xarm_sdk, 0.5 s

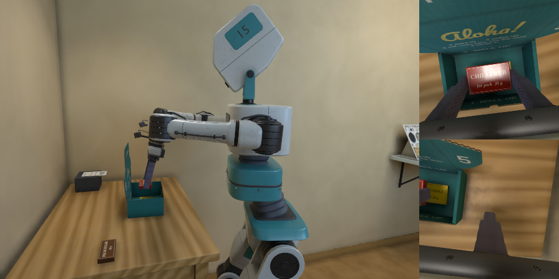R 504 -275 141, 17 4 -98, 25 -97 0, 0. L 485 -85 110, 23 6 -97, 25 -97 0, 85. Base. Camera 211 947 468, 0 -99 -16, -100 -1 2
right.set_servo_cartesian([504.1, -274.9, 141.2, 179.7, -10.2, 14.4])
right.set_gripper_position(0)
left.set_servo_cartesian([484.7, -85.0, 109.7, -179.9, -13.9, 14.6])
left.set_gripper_position(562)
base.move(0.0, 0.0, 0.0)

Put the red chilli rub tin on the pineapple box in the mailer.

right.set_servo_cartesian([504.0, -274.8, 141.5, 179.7, -10.2, 14.4])
left.set_servo_cartesian([485.4, -85.0, 43.6, -179.9, -13.9, 14.6])
left.set_gripper_position(551)
base.move(0.1, 0.1, 0.0)
